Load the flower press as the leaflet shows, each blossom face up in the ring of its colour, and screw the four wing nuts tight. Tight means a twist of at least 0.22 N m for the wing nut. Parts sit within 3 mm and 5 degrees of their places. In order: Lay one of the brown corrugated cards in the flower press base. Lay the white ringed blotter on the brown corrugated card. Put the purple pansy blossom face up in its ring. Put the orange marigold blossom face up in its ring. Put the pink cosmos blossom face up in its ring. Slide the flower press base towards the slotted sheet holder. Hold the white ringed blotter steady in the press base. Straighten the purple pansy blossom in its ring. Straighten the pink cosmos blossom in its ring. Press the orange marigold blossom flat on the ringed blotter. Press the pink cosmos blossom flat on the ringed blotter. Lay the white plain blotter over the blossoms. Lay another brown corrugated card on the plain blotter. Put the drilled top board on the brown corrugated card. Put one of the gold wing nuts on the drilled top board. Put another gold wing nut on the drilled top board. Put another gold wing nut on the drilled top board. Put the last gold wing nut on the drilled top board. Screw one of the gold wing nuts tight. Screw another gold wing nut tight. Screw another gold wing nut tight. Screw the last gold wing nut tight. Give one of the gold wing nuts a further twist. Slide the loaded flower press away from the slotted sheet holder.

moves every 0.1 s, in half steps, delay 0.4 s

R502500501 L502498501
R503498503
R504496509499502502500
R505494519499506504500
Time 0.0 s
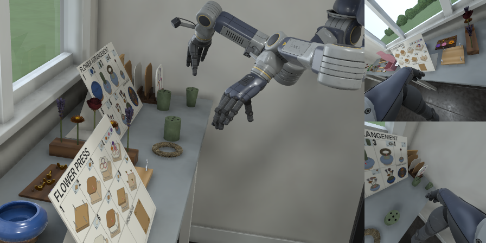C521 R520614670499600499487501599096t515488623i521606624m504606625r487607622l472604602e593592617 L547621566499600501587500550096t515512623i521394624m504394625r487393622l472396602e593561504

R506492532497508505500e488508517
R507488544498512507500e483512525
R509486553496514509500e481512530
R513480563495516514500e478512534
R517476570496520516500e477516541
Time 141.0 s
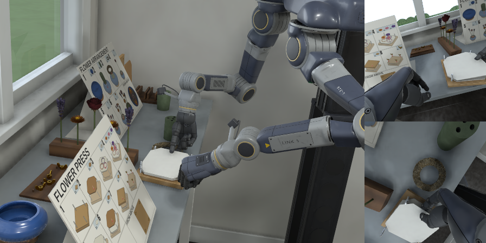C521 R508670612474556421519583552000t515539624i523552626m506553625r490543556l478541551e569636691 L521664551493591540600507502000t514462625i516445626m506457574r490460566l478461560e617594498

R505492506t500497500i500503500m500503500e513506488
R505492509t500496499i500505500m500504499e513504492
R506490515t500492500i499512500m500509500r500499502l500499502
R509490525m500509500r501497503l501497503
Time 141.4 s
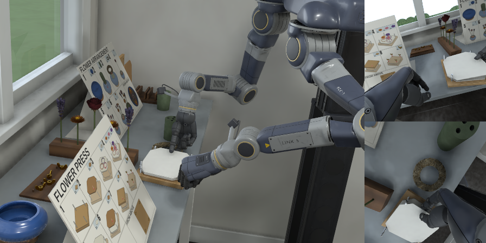C521 R508669612474556421519583552000t516538624i524553626m506554626r490543556l478541551e570636690 L521664551493591540600507502000t514462625i516445626m506457574r490460566l478461560e617594498

R512486533500500502500i500507499m500507500r500498506l501498505
R509474543502496502500t500497500r500499504
R502460552504488504500r500500503
R489448558505480506500r500500502l500500502e471480548
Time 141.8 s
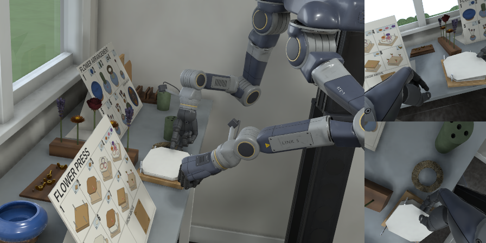C521 R509668615474556421519583553013t515532624i523561626m506560625r490542557l478541552e573637688 L521664551493591540600507502000t514462625i516445626m506457574r490460566l478461560e617594498

R479440561507472509500r500500502e449464566
R473436564509466511500r500500502l500500502e444456569
R469436566510466513500r500500502e451454562
R470436568510466513500r500500502l501500502e460452557
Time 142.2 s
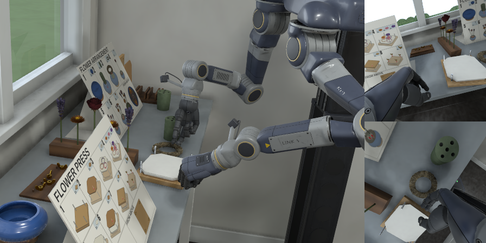C521 R509661625477557421514582555022t515528624i524565625m506565625r490540562l479539556e576636692 L521664551493591540600507502000t514462625i516445626m506457574r490460566l478461560e617594498

R470436570512466515500e466450552
R470438572512468517500r500500501e473450549
R470440574512468517500e481450548
R469440576514470517500e487448546
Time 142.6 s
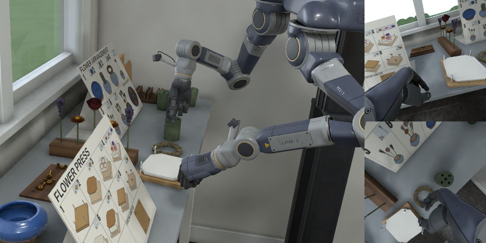C521 R503647638491561421493578562022t515528624i524565625m506565625r490540565l478539559e565628706 L521664551493591540600507502000t514462625i516445626m506457574r490460566l478461560e617594498

R469442578516470518500e493448543
R469446580516470518500e501452540
R469448584516472518500e506454538
R468452586516474520500e510458533
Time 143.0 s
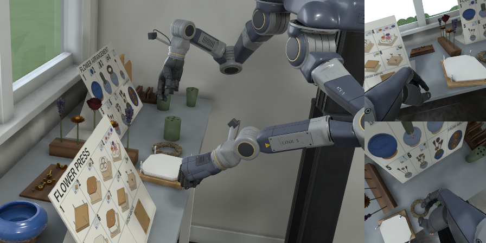C521 R497634654503568427468570564022t515528624i524565625m506565625r490540566l479539560e559617718 L521664551493591540600507502000t514462625i516445626m506457574r490460566l478461560e617594498

R468456588519474522500e513462529
R468458588519474522500e517464526
R468464590520476520500e517468522
R466470592522476520500e516474518
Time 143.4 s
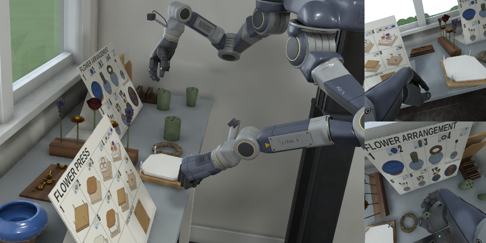C521 R490623673507577437445556562022t515528624i524565625m506565625r490540566l479539560e558606726 L521664551493592540600507502000t514462625i516445626m506457574r490460566l478461560e617594499

R467474594523476522500
R467480596523478522500
R467488596525480521500
R467496594527480521500
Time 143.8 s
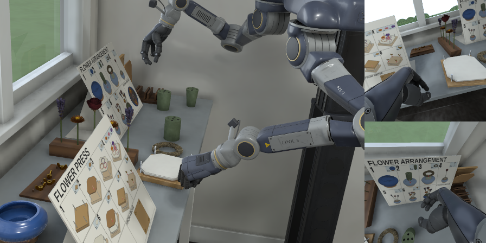C521 R482615693506587450427538557022t515528624i524565625m506565625r490540566l479539560e562598732 L521664552493592540600507502000t514462625i516445626m506457574r490460566l478461560e617594498

R469502594527480521500
R468510592528482519500
R468516592528482519500
R470524590530482519500e514510498
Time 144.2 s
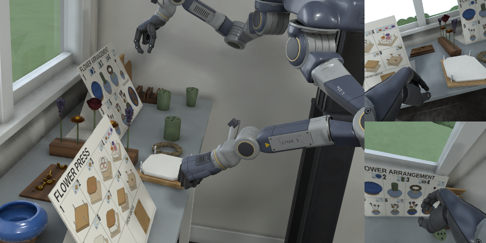C521 R474612714499594467414516548022t515528624i524565625m506565625r490540566l479539560e565595735 L521664552493592540600507502000t514462625i516445626m506457574r490460566l478461560e617594498

R472532588530484519500e512512497
R473538582532486516500e507516493
R473544580532486516500e503518492
R472552576534486514500
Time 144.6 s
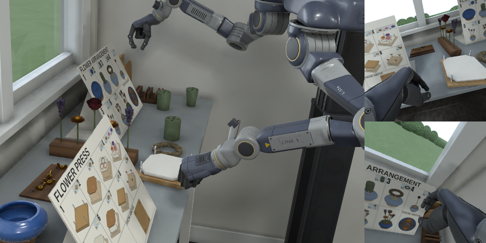C521 R466614736489598486407495536022t515528624i524565625m506565625r490540566l479539560e568596735 L521664552493592540600507502000t514462625i516445626m506457574r490460566l478461560e617594498

R474556569534486514500
R477556559532488512500
R482552550529490509500
R490538531521492506500
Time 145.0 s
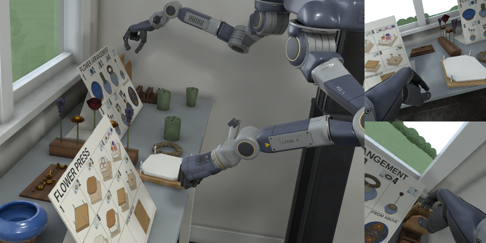C521 R459623755478597507405477522022t515528624i524565625m506565625r490540566l479539560e569598734 L521664552493592540600507502000t514462625i516445626m506457574r490460566l478461560e617594499

R494522517513496505500
R499508506
hold
hold
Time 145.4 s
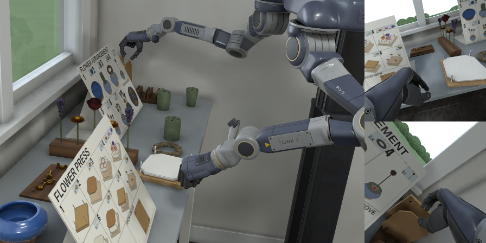C521 R454634769470592526406467507022t515528624i524565625m506565625r490540566l479539560e567603731 L521664552493592540600507502000t514462625i516445626m506457574r490460566l478461560e617594499

R502500498
hold
R502500496
hold
R502498496
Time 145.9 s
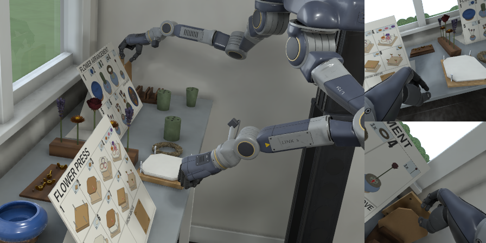C521 R453636770468590529406465505022t515528624i524565625m506565625r490540566l479539560e567604730 L521664552493592540600507502000t514462625i516445626m506457574r490460566l478461560e617594499

hold
hold
R500508504
R499518510500500498500
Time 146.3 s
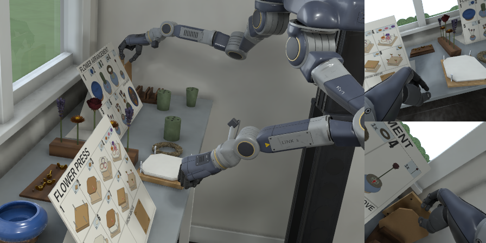C521 R453636770468590529406465505022t515528624i524565625m506565625r490540566l479539560e567604730 L521664552493592540600507502000t514462625i516445626m506457574r490460566l478461560e617594498

R502528514
R501532512500500498500
R505530509
R505518506
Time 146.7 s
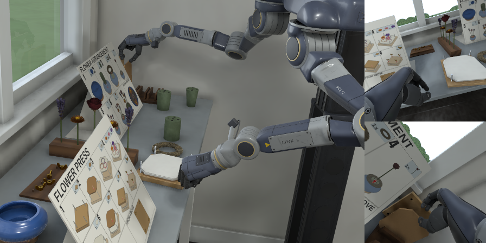C521 R453637770468590529406465505022t515528624i524565625m506565625r490540566l479539560e566604730 L521664552493592540600507502000t514462625i516445626m506457574r490460566l478461560e617594498

R504508502
hold
hold
R502498498
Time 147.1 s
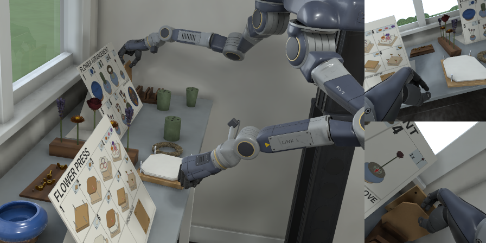C521 R453644773470591529406467505022t515528624i524565625m506565625r490540566l479539560e564605729 L521664552493592540600507502000t514462625i516445626m506457574r490460566l478461560e617594499

Rt500503500i500497500m500496500
Rt500504500i500496500m500495500
Ri500496500m500495500
Rt500503500i500496500m500495500
Rt500503500i500496500m500495500
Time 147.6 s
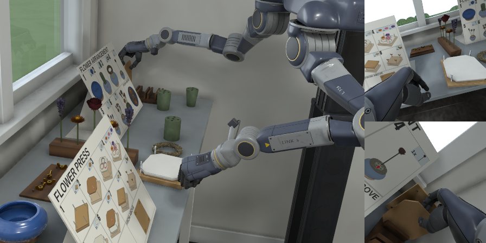C521 R453645773470591529406467505022t515528624i524565625m506565625r490540566l479539560e564606728 L521664552493592540600507502000t514462625i516445626m506457574r490460566l478461560e617594499

Rt500503500i500496500m500495500
Rt500503500i500495500m500495500
Rt499503500i500495500m500495500
Rt499503500i500495500m500496500
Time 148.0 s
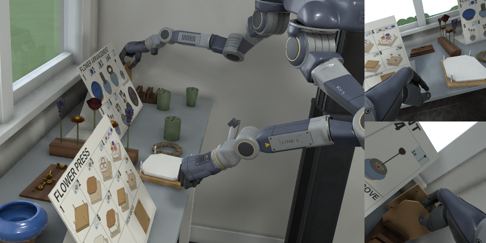C521 R453645773470591529406467505012t515532624i524560625m506559625r490540566l479539560e564606728 L521664552493592540600507502000t514462625i516445626m506457574r490460566l478461560e617594498

Rt500499500i500495500m500499500
Rt501503499i499499499m499498498l500500499
Rt501508497i499498498m499496497r500500498l500500498
Rt501512496i499498498m499495497r500500497l501500497
